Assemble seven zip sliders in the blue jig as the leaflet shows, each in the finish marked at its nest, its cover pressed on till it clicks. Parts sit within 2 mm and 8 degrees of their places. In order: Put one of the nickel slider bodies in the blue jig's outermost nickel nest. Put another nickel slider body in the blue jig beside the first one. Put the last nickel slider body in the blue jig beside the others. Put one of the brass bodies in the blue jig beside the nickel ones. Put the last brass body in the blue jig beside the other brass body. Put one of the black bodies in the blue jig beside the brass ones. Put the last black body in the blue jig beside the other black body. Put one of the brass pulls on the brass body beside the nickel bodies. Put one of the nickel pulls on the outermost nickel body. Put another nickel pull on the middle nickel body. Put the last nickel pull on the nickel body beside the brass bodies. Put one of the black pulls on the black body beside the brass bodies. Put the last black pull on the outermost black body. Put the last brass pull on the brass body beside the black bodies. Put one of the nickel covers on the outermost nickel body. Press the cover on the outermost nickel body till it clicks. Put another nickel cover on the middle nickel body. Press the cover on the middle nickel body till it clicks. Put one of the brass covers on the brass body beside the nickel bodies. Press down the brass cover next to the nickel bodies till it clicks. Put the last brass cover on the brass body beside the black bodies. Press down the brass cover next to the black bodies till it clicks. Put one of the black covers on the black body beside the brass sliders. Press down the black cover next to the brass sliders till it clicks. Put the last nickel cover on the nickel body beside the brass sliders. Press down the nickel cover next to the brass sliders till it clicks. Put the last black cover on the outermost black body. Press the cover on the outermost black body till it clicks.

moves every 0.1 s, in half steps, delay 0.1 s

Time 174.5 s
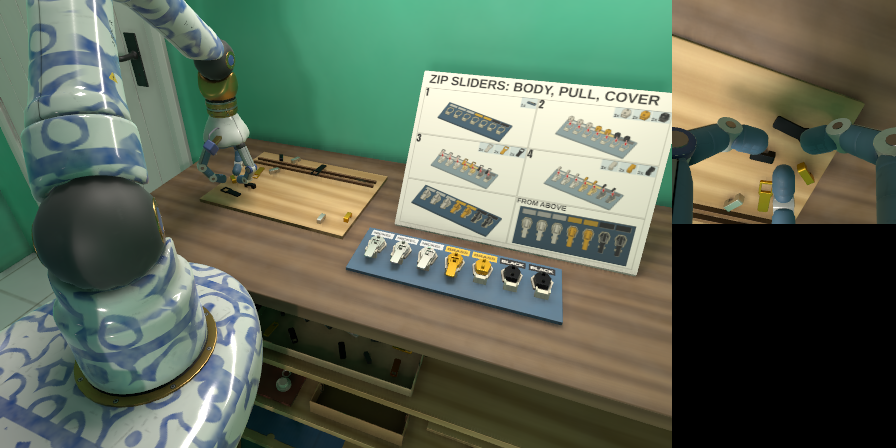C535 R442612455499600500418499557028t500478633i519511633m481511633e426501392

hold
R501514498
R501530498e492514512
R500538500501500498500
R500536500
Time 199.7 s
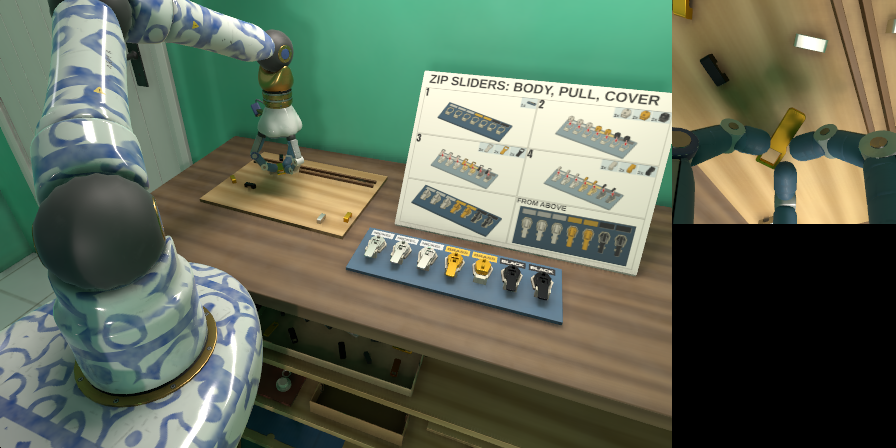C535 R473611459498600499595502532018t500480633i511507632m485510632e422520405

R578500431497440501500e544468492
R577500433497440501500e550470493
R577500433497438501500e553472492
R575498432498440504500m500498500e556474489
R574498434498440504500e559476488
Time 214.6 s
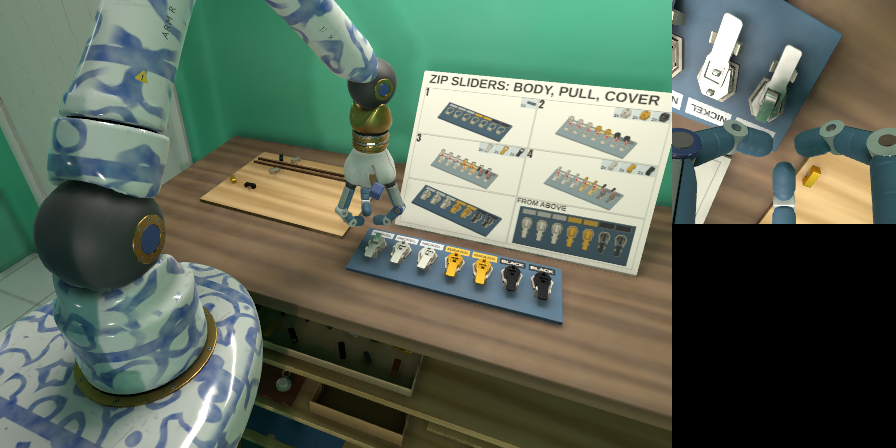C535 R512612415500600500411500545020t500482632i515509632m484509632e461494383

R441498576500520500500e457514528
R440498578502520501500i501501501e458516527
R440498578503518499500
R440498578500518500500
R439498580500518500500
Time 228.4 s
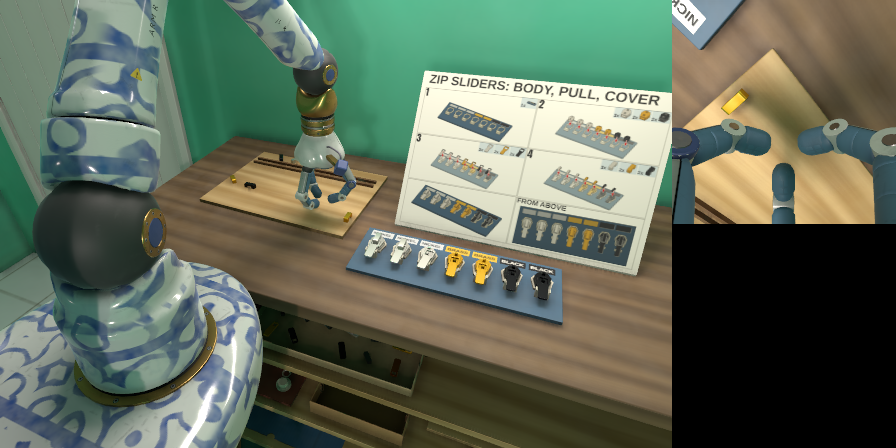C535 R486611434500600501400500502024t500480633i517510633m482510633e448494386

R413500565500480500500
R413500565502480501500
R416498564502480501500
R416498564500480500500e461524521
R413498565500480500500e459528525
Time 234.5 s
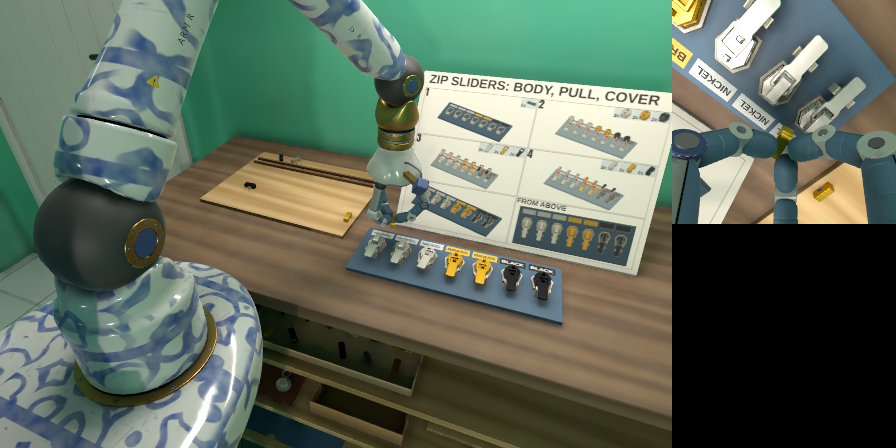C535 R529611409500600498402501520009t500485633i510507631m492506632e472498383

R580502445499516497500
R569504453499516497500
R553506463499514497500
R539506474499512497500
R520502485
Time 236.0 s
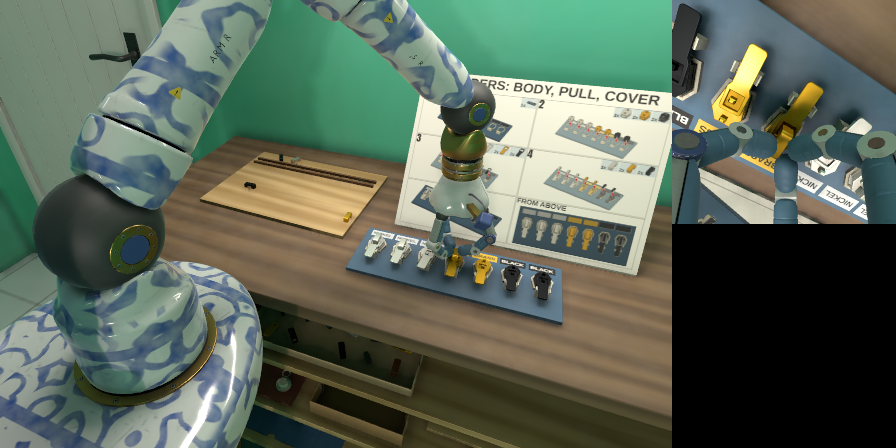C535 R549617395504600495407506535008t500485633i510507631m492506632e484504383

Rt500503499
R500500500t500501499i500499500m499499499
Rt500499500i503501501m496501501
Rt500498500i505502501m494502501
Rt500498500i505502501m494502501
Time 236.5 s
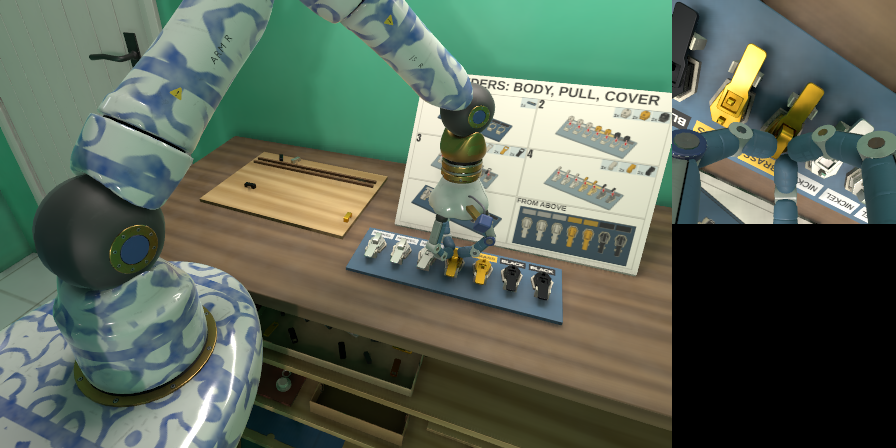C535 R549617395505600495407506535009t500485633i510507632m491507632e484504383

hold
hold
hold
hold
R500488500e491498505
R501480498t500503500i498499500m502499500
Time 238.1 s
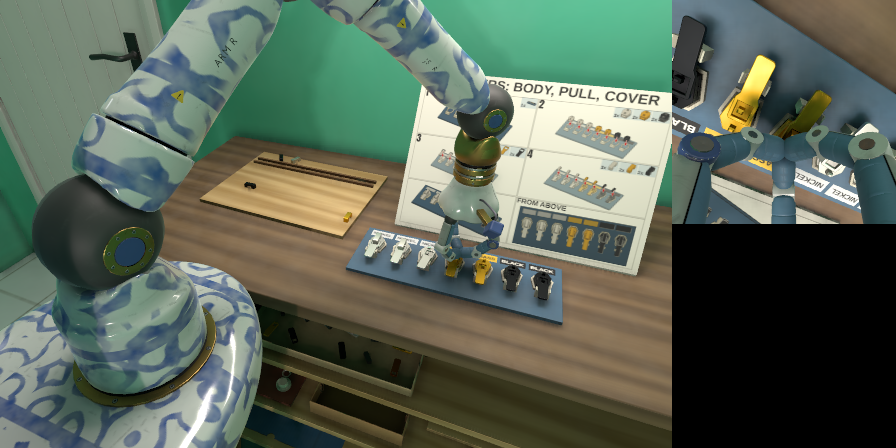C535 R551616394500600501407500538000t500493633i507504633m493504633e487505380

Ri495498499
R501514498
R501502498
R501488498
R500482500t500499499i499500499m501500499
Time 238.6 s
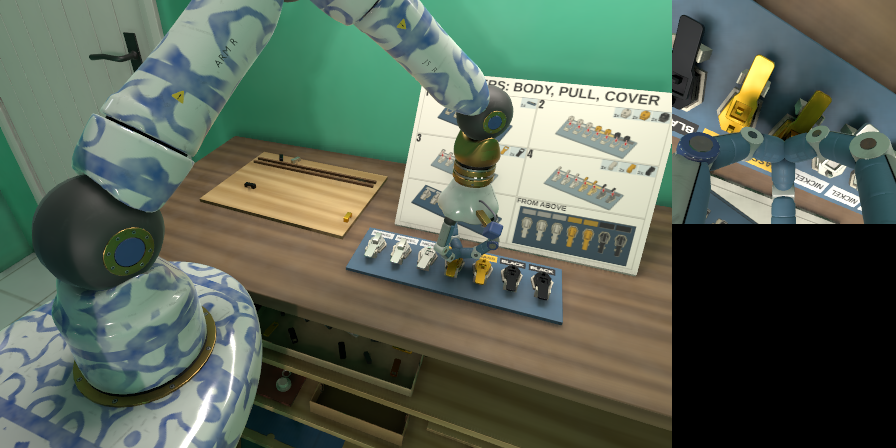C535 R551616394500600501407500538000t500493633i507504633m493504633e487504380

R500480500t500492499i506503499m495504499
R500486500t500488500i510506500m490506500
R500490500t500490500
hold
hold
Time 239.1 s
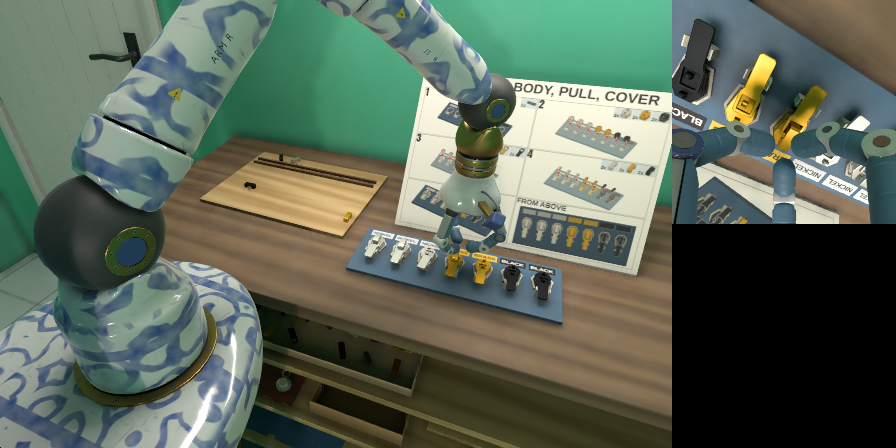C535 R551612394500600501407500538018t500482633i514508633m485508633e486503379

Ri501501500
hold
R497500501
R486498511
R469498523
R451498536
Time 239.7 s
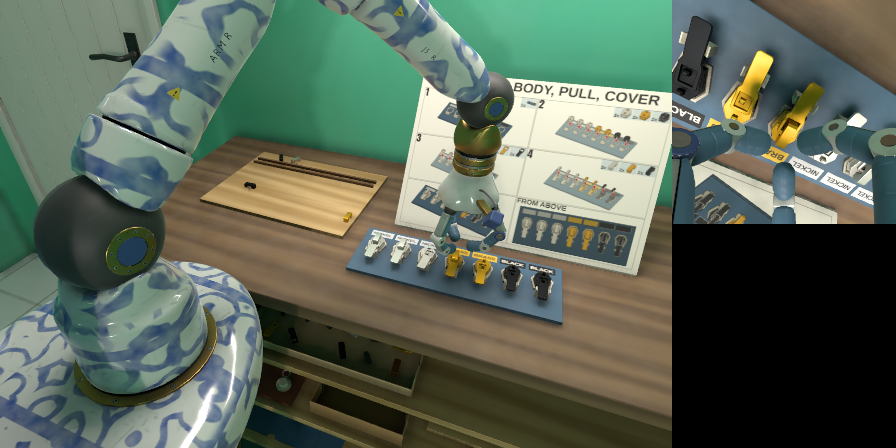C535 R550612395500600501407500537023t500480632i517510633m483510633e485502379

R437496547e456486517
R427496554e450488520
R423498558e449488518
R423498558e453490515
R422496560e451490514
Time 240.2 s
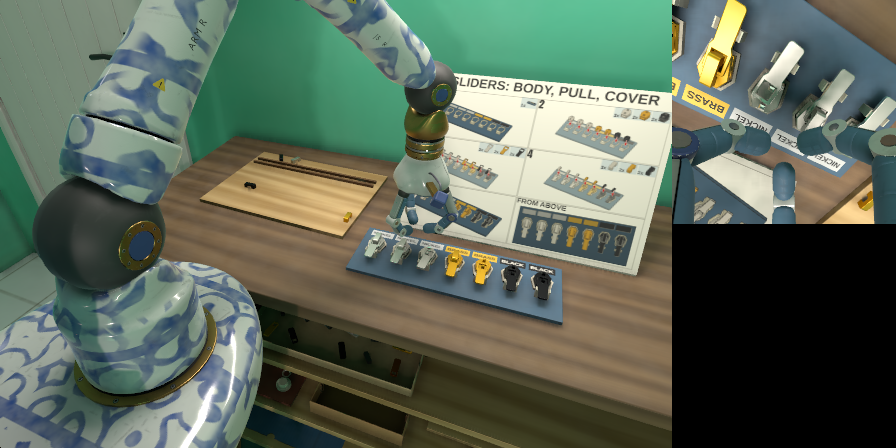C535 R530611410501600501407500538023t500480632i517510633m483510633e470498384

R422498560501502503500e453494515
R423498558
R428500552
R435502547
R450504538
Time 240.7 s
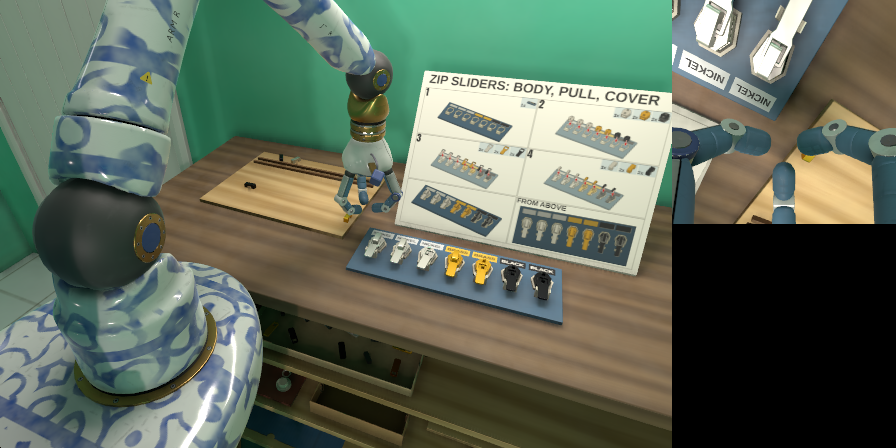C535 R511611424500600501408500538023t500480632i517510633m483510633e460496387

R466506528
R482504514
hold
R501500498500500500500
hold
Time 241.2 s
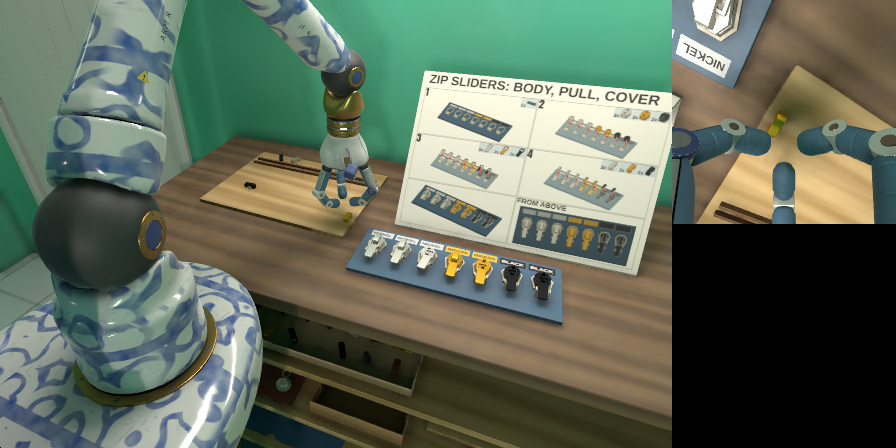C535 R502612430500600501408499539023t500480632i517510633m483510633e456497389

R502502501
R502512501
R504522500
R504528500
R502528501
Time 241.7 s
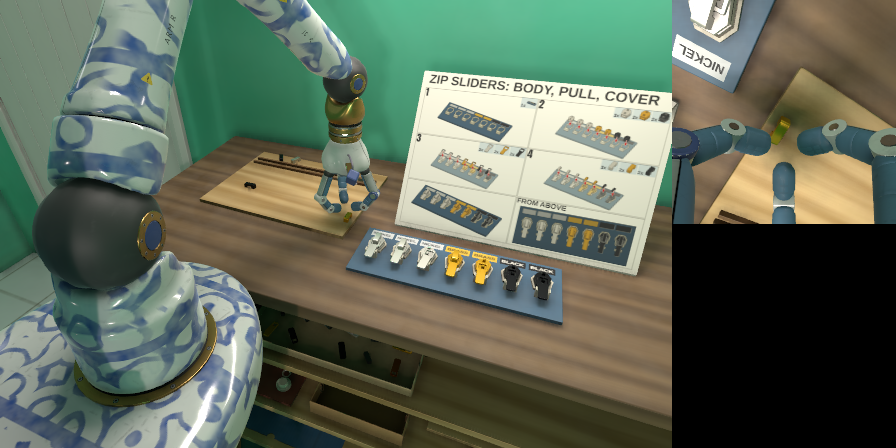C535 R503616430500600501408499538023t500480632i517510633m483510633e457498390

R502522501
R500514500
R500506500
hold
R500500500
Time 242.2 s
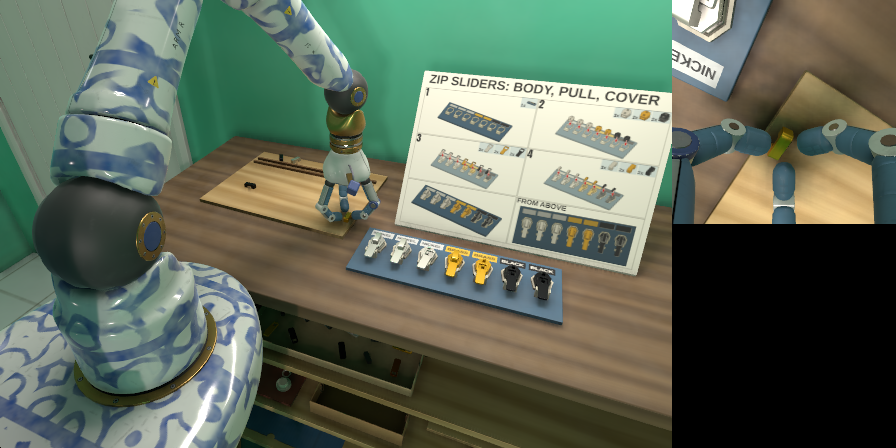C535 R503620430500600501408499539023t500480632i517510633m483510633e458501392

Rt500503500i497498499m503498499
Rt500505500i495497499m505497499
Rt500505500
Rt500504500i496497500m504498500
Rt500504500i496497500m504498500
Rt500499500i496497500m502499500
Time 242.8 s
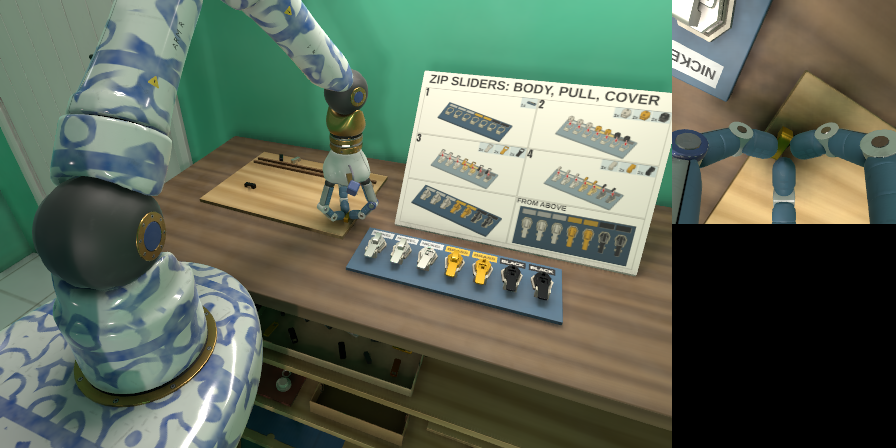C535 R503620430500600501408499539012t500486633i512507633m488507633e458501392

Ri496497500m499500500
Ri498498499
Rt500504498i498498498m503498498
Ri499499498
hold
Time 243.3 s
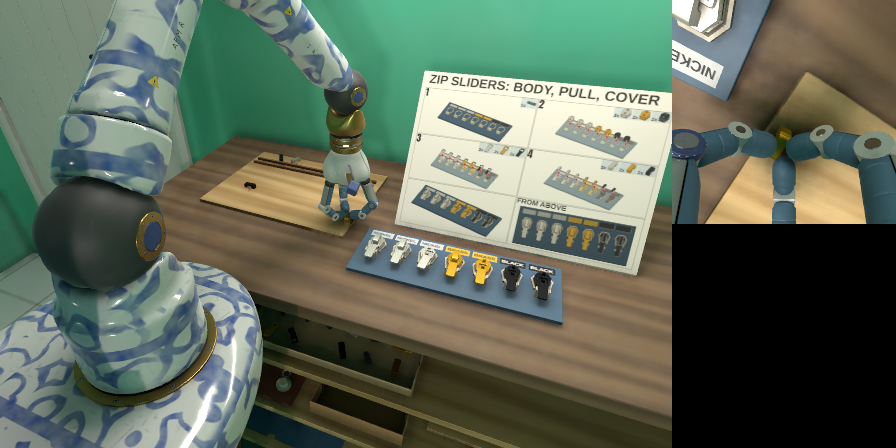C535 R503620430500600501408499539009t500485633i509506633m490507632e458501392

Rt500503499i499498498m502498499
hold
hold
R500492500
R501482498e490492493
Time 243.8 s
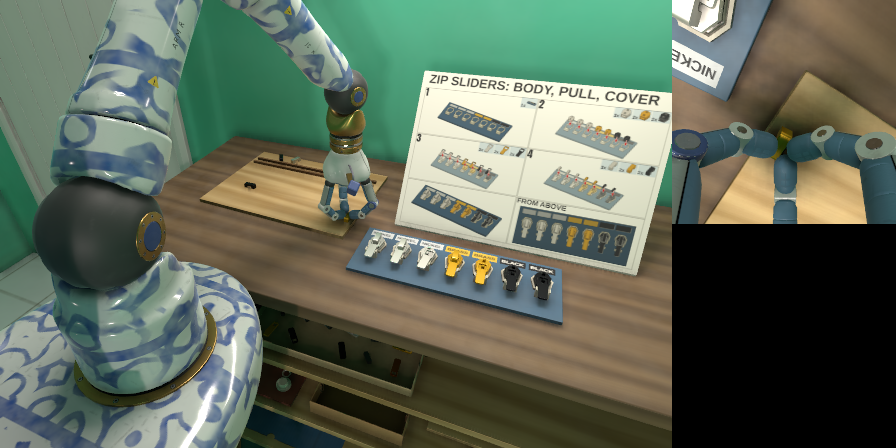C535 R503620430500600501408499539009t500486633i509507632m491507632e458501392

R508466493e491486487
R520456485e499480479
R544464468500498500500e515484478
R565476453
R575488445498500499500
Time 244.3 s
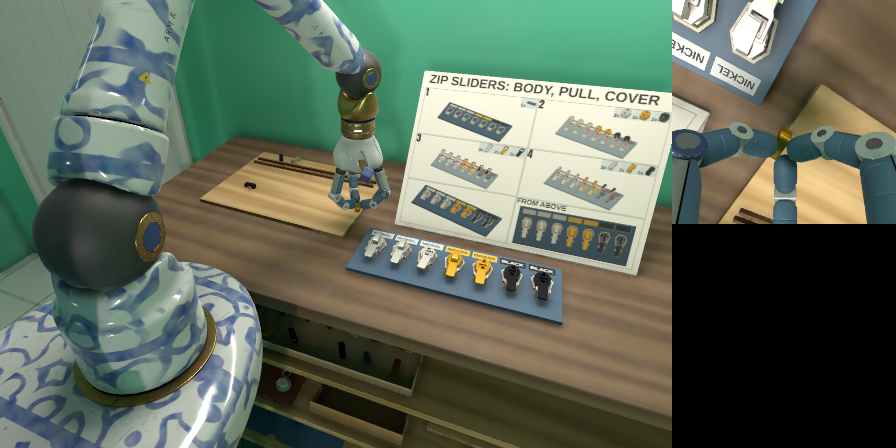C535 R510611425500600501407499538008t500486633i509506632m491507632e458497388

R578496444499500497500
R580500445
R580500445
R578500444499500497500e542512491
R576500443e541514493
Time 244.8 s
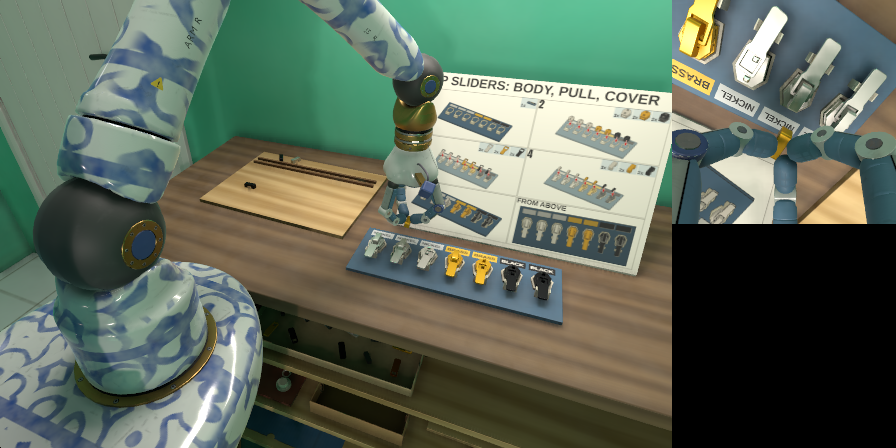C535 R535610408501600501407501537008t500486633i509506632m491506632e474499383

R576500443499500497500e545516489
R578500444499500497500e549518486
R572502448e546518487
R562506454499498497500
R550508464
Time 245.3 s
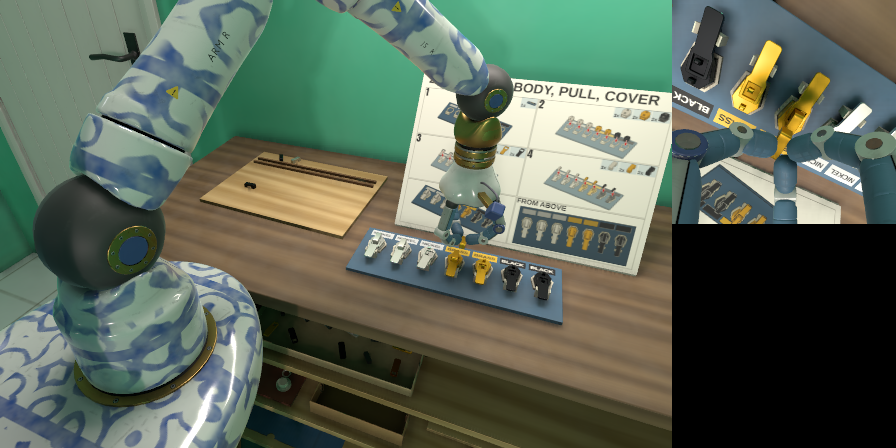C535 R555611394502600500407502537008t500486633i509506632m491506632e487504380

R535508474
R517506488
hold
hold
R500498500
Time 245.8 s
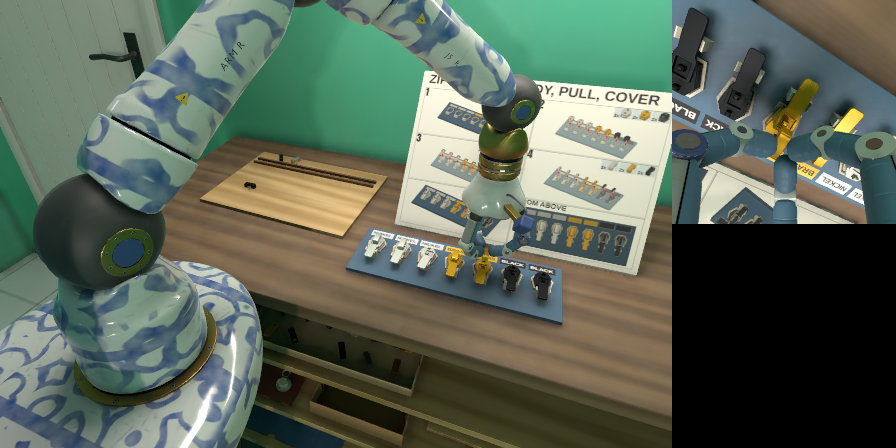C535 R560612390503600500407503536008t500486633i509506632m491506632e490506378

R500500500499500497500
R499506502499500493500
R497514501497498488500
R498516499498498490500
R498514499
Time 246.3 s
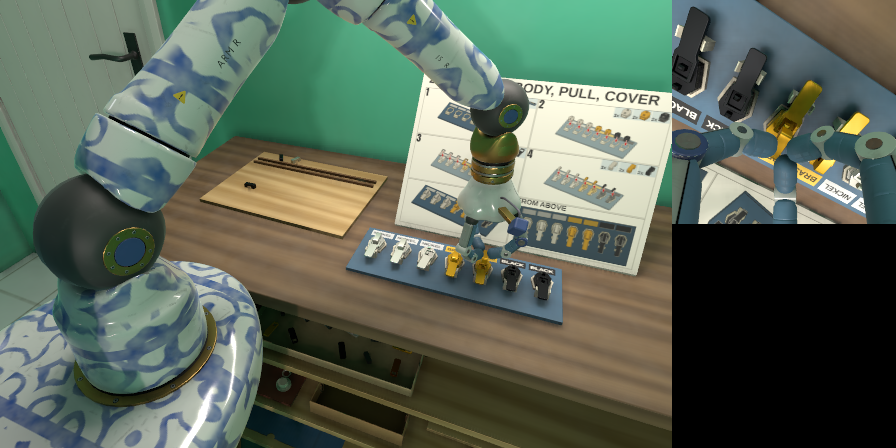C535 R560615390510600499407509536008t500486633i509506632m491506632e488505380

R500510500
R500508500
hold
Ri499498499
Rt500502498i501499499m499499499
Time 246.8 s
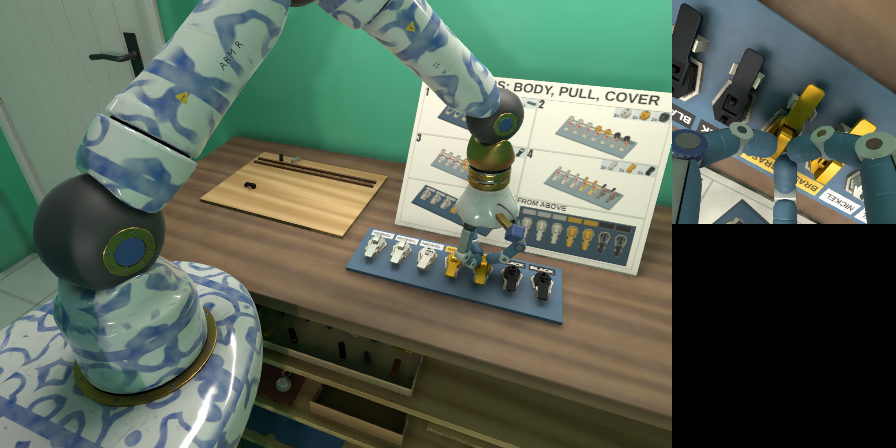C535 R560617390510600499407510536008t500486633i509506632m491506632e489506380

Rt500499499i504501500m497501500
Rt500498500i506502501m495502501
Rt500498500i506502501m495502501
Ri503501501
hold
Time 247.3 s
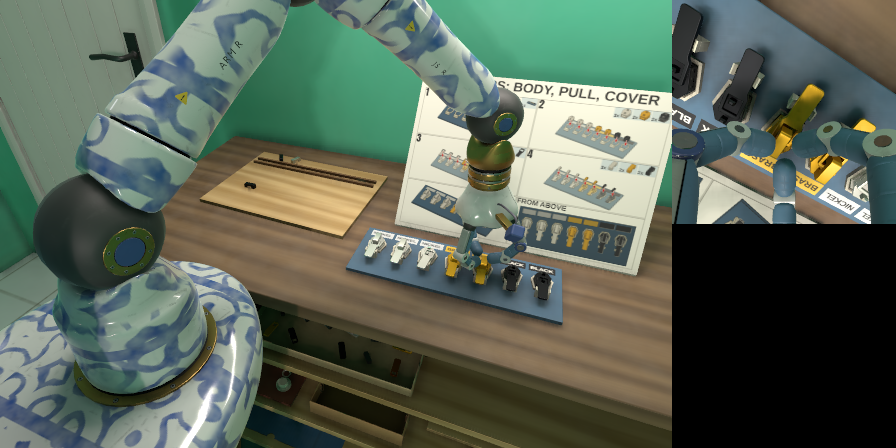C535 R560616390510600499407510536017t500484633i514508633m486508632e489506380

hold
R500490500
R500484500t500503500i497499500m502498500
R509488495502502510500t500505500i495497500m504497500
R517496493506504520500t500505500
R514502494t500505500i495497500m504498500
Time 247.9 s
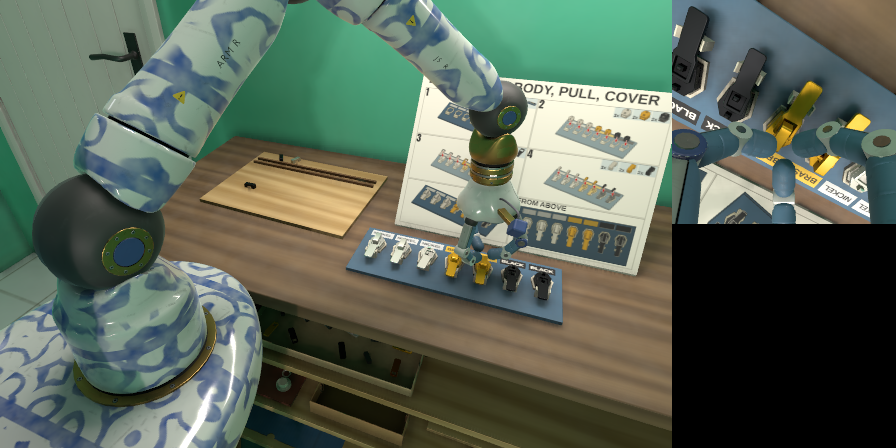C535 R561614390505600499407504537011t500487633i511507633m488507633e492507378

R505504498502502505500t500505500i495497500m504498500
R499504502t500505500i495497500m504498500
R501510498500500500500t500505500i495497500m504498500
R499516497m505497500
R500518500t500503498i496498497m503498498
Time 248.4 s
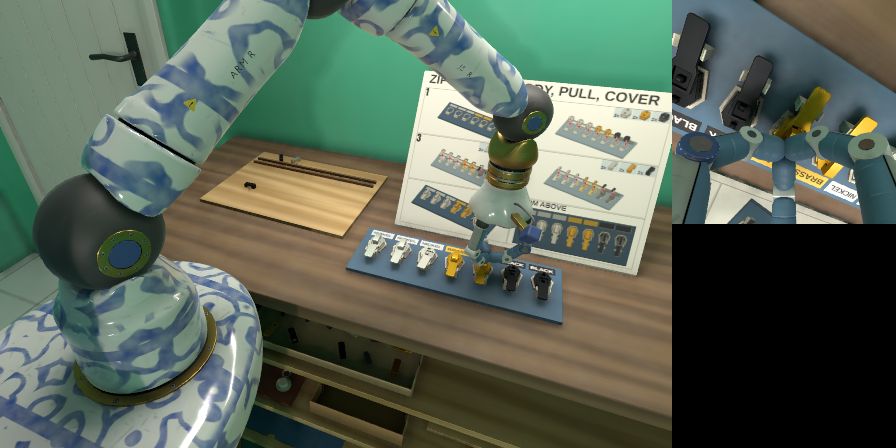C535 R562616389500600501407500538000t500493634i507504634m492505633e494509377

R500520500t500503498i495497497m504498497
R500522500i495497497
hold
R500516500t500503499
R500504500t500502499i496497498e495504506
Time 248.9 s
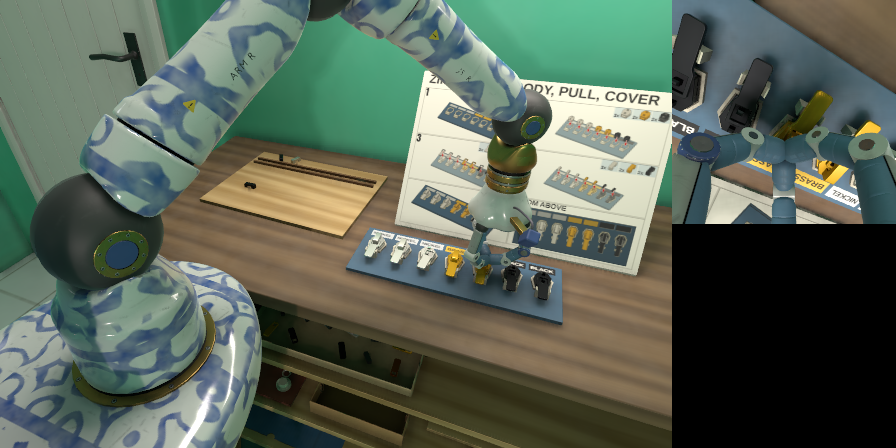C535 R562616389500600501407500538000t500494632i506504632m492504632e495509377

R500490500i496498498
R500482500t500498500i500500499m501499499
R500480500t500491500i506504499m495503499
R500486500t500487500i511506499m491505499
R500490500t500489500i510506500m491505500
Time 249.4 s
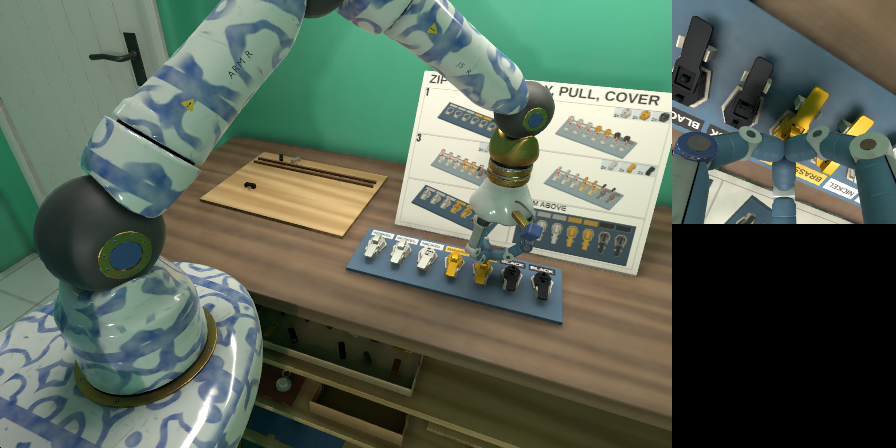C535 R562613389500600501407500538003t500490633i508505632m492505632e493508377

R500494500
hold
Rt500501500i501500500
Rt500501500
R496500503t500502500i499499500m501500500
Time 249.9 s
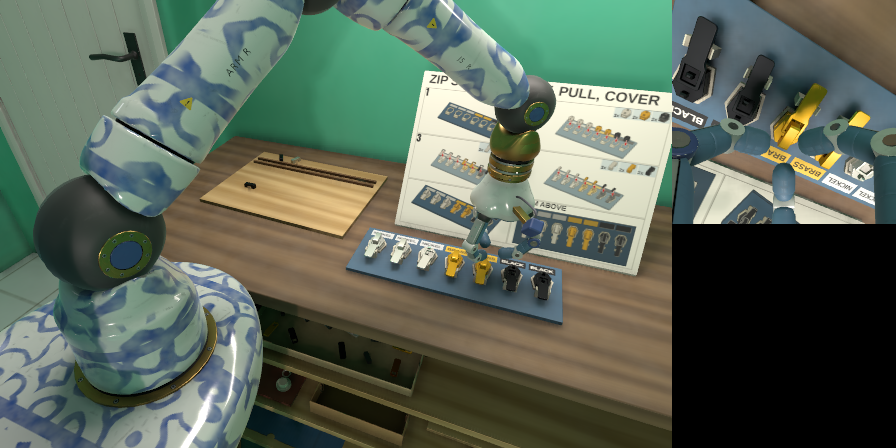C535 R562612389500600501407500538024t500480633i517510632m483510632e493508377

R483498512500498500500t500503499i497498499m503498499
R467498526500494500500t500501500i499499500m501499500
R449496542500492500500t500502499i497498499m503498499
R435496553500492500500t500499501i500500501m499501501
R426496562500490500500m499501501e449480522
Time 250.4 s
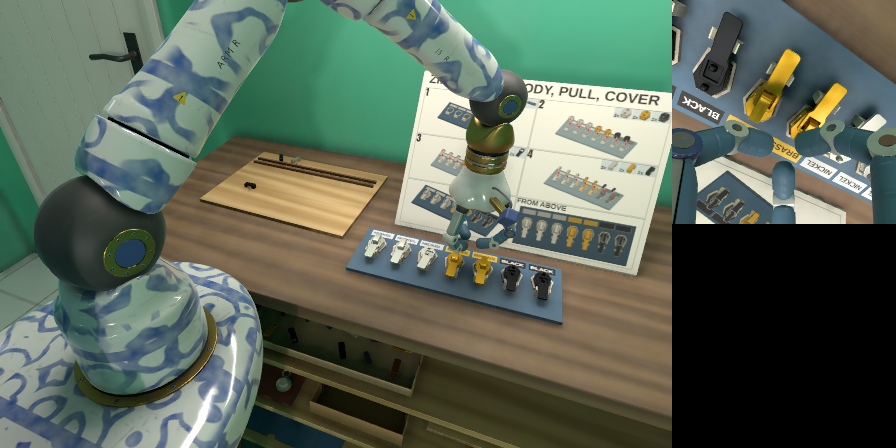C535 R551612398501600501406500533018t500483632i515509632m485508632e486503380

R420494566500490500500e447482523
R419494567500490500500e447482519
R420496566499490502500e449488518
R422496569499492502500e454492518
R423496572502492501500e456494519
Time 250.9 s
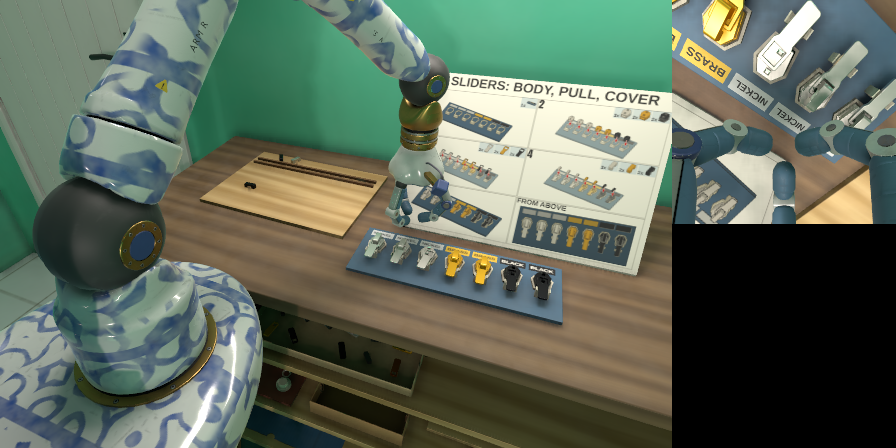C535 R531610415501600501403500525021t500482633i516509633m484509633e473499384

R424498574502490501500
R428500576499490502500
R432500581499490502500
R436500582502490501500
R434500581502490501500
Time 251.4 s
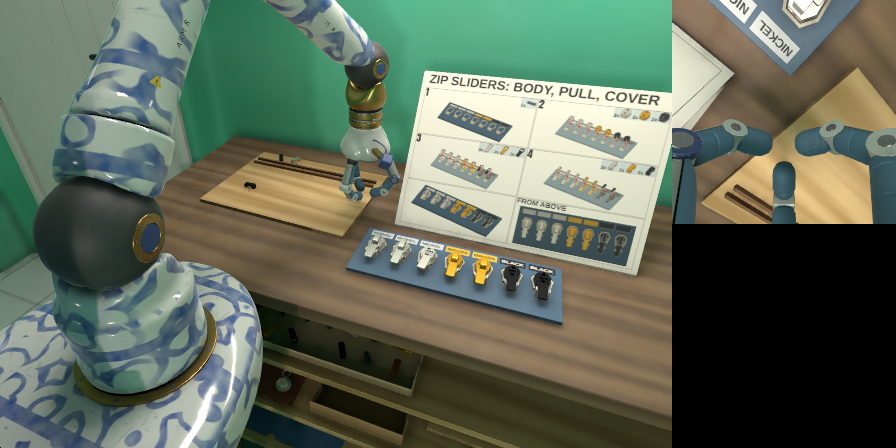C535 R511610436500600501401500516021t500482633i516509633m484509633e462500390

R435500584500490500500e465524532
R435500584500492500500e464530534
R435502584503492499500e470530530
R436500582503490499500e474532530
R436500582502490501500e475538533
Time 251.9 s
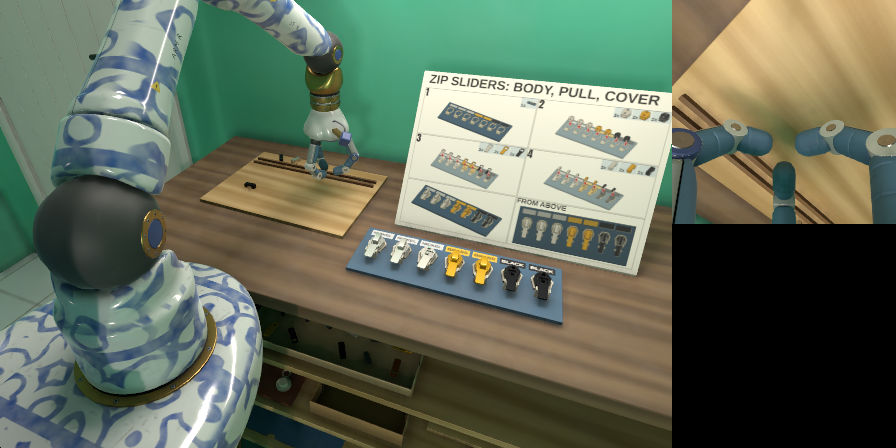C535 R490610462500600501400500506021t500482633i516509633m484509633e451509400

R435502584502490501500
R435502584502490501500
R435500584502490501500
R438500583502492501500
R443502577503492499500
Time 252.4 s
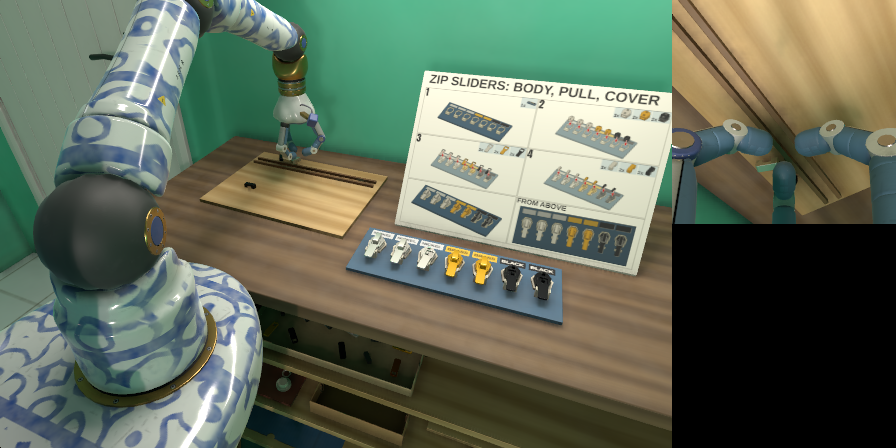C535 R472610485500600501400500497021t500482633i516509633m484509633e447525410

R448502571503490499500
R460500556502492501500
R472502540502494501500
R486500520
hold
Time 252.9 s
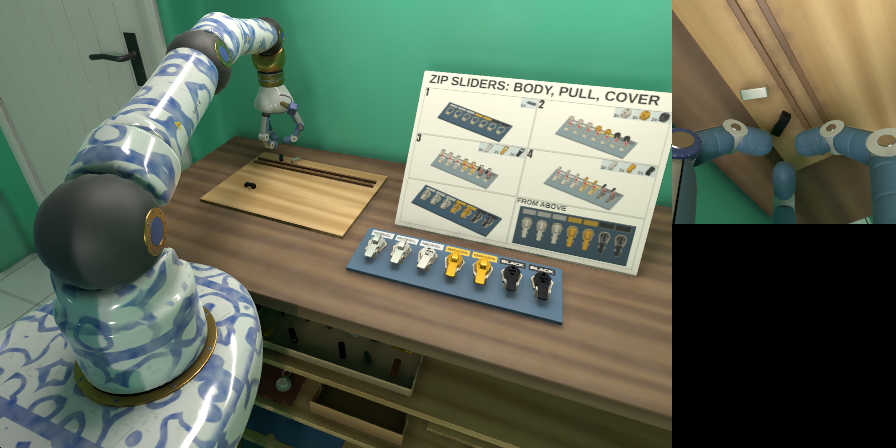C535 R462611497500600501400501491021t500482633i516509633m484509633e448542416

R502500501
hold
hold
R501512498
R501526498499500502500
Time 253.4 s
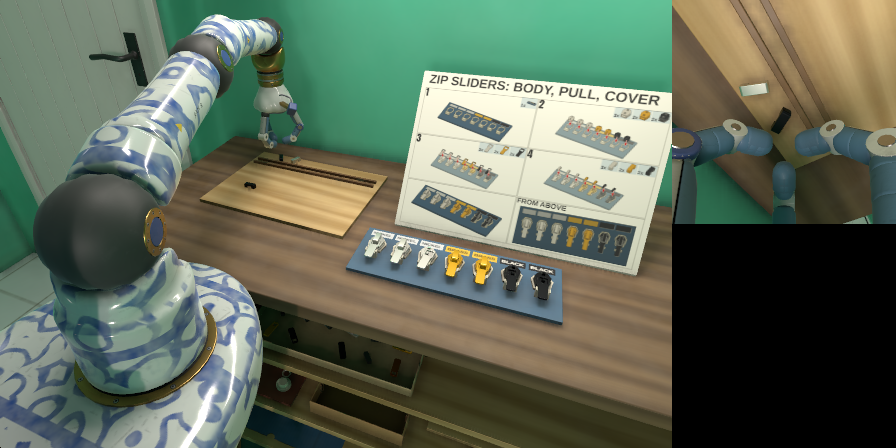C535 R462611498500600502400500491021t500482633i516509633m484509633e449544416

R500534500
R502534501
R501526498
R500516500
R500506500
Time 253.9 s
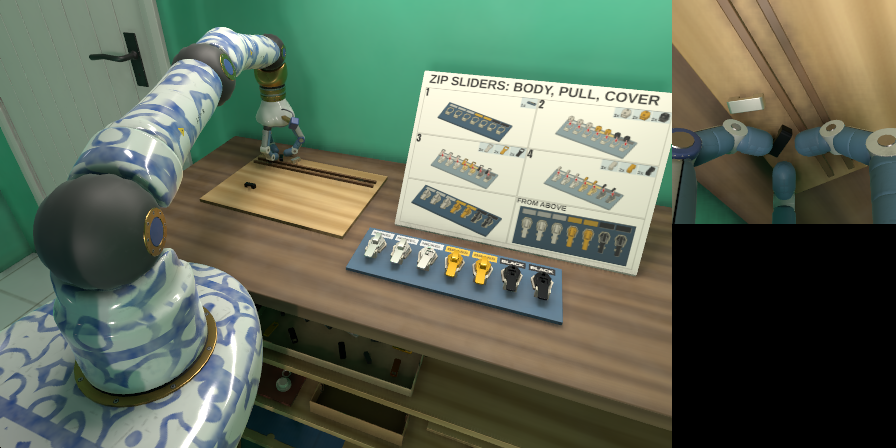C535 R462619498499600501400499491021t500482633i516509633m484509633e449547417

hold
hold
hold
Rt500506500i495497500m504497500
hold
Ri495497500m505497500
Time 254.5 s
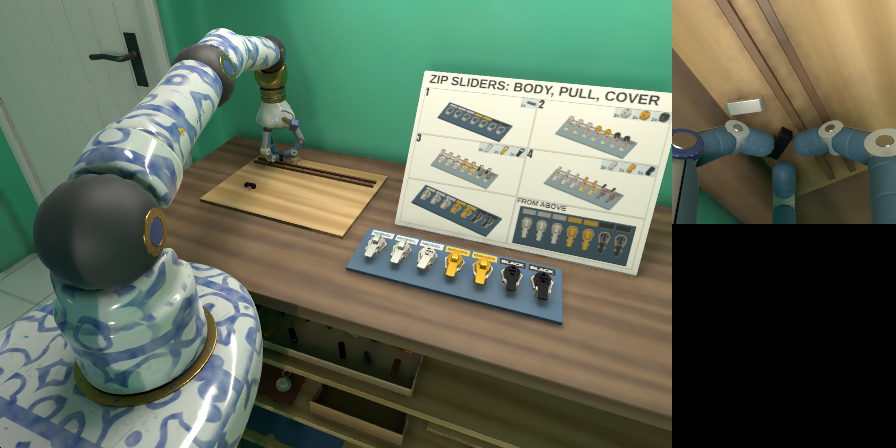C535 R462620498499600501400499491013t500486633i512507633m487507633e449547417

R500500500t500505500i495497500m505498500
Rt500500499i500499499m505497499
Rm505496499
Rm505496499
Rm503497499
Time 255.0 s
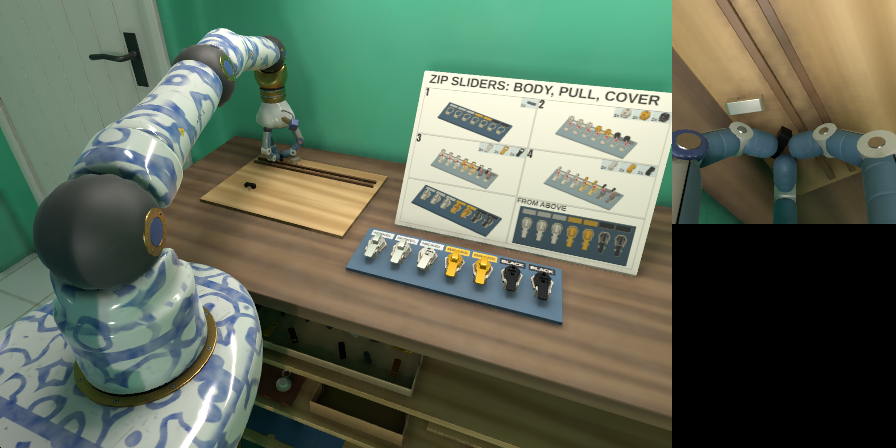C535 R462620498499600501400499491010t500485633i511506633m491506634e449547417

Rt500504498i496498498m502497497
hold
hold
Ri499498499
hold
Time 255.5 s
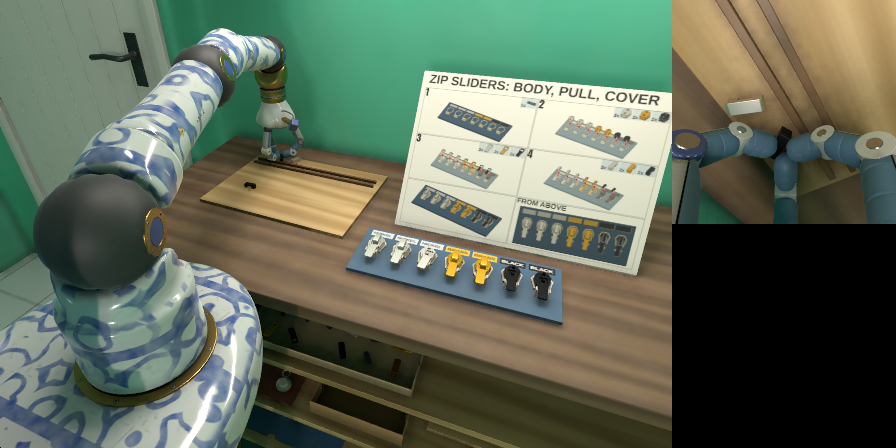C535 R462620498499600501400499491008t500485633i509506632m492506633e449547417

hold
R500490500
R501480498
R511468487
R522460473
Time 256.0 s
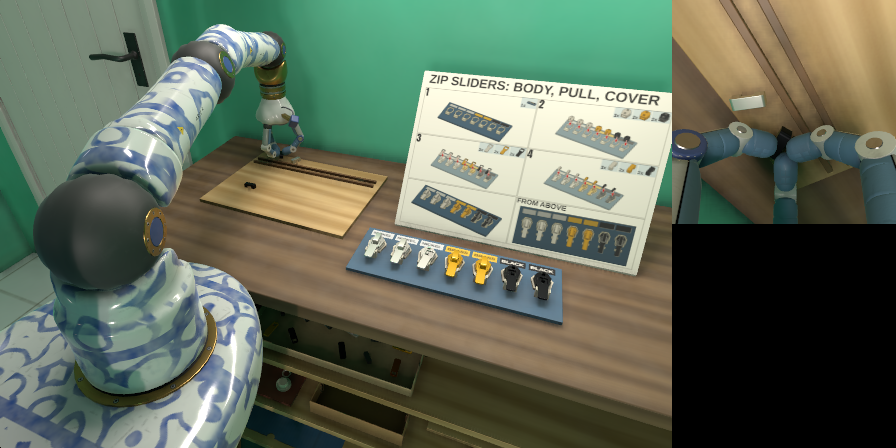C535 R462617497499600501400499491008t500485633i509506632m492506633e449546417

R540466450500504500500e487410476
R556480429498508499500
R566490419499510497500
R569496418499510497500
R566498419497508496500
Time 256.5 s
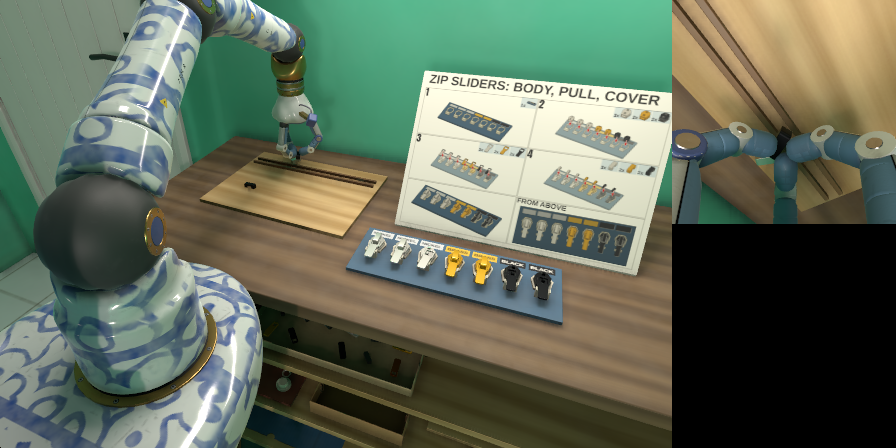C535 R476611481500600502400500497008t500485633i509506632m492506633e447523409

R566498419497508496500
R566498419496508498500e516460472
R567500421498510499500e517466475
R567500421499510497500
R566500419497508496500
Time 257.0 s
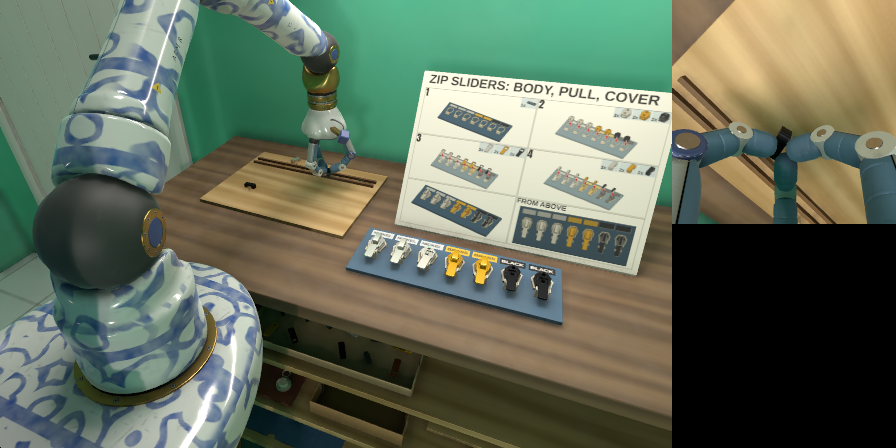C535 R495611459502600501400502505008t500485633i509506632m492506633e452509400

R565498420496508498500
R566498423498510499500
R565500420499510497500e525482476
R565500420499508497500e524486478
R566498423499508497500
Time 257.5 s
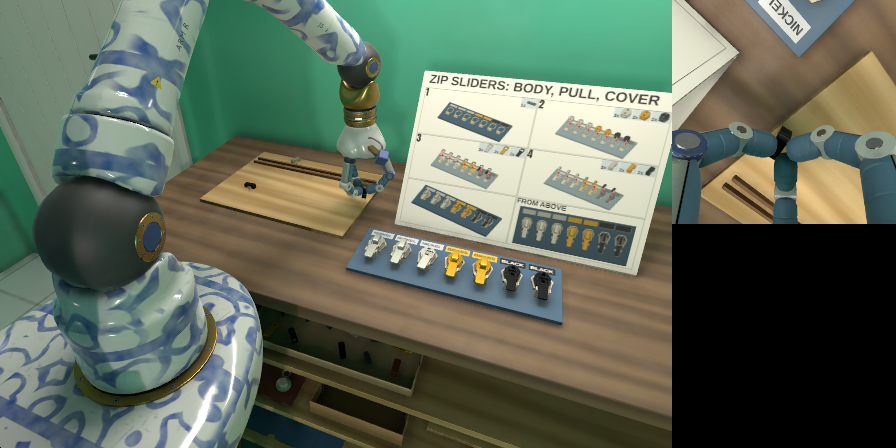C535 R513611436504600500401504514008t500485633i509506632m492506633e460502393

R569500422496510498500
R570500425496510498500
R572498428499508497500
R575498432499508497500
R577500433499508497500e541510489
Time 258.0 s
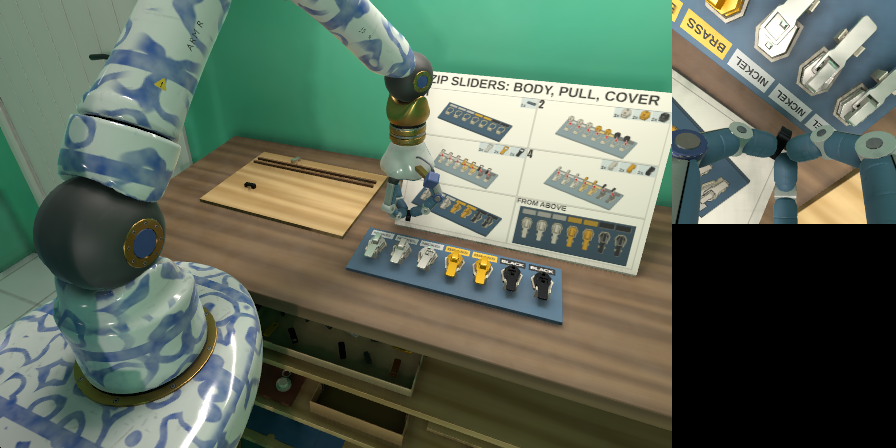C535 R535611413506600499403506523008t500485634i509506632m492506633e473500385

R580500436499508497500e543514490
R580500436499510497500e547516485
R580500434499510497500e548518483
R580500436499508497500e548520483
R574502443500508496500
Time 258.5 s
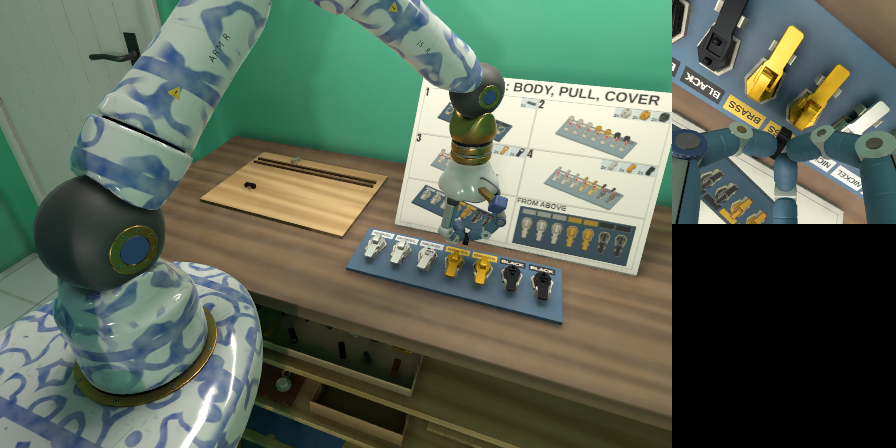C535 R558611395507600497405508531008t500485634i509506632m492506633e486505381

R566502450500510496500
R550504460499508497500
R536506471499506497500
R520502485
hold
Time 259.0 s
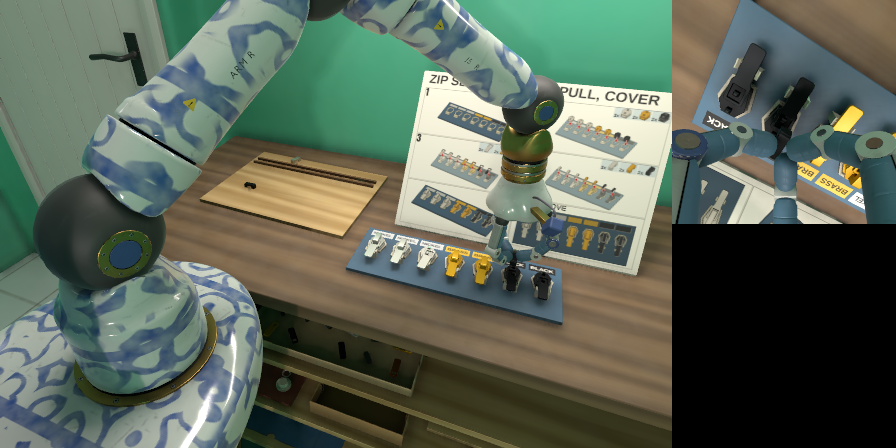C535 R570612386509600497407509537008t500485634i509506632m492506633e494509378

hold
hold
R499504511499500497500
R499508521500500496500
R498514523500498496500
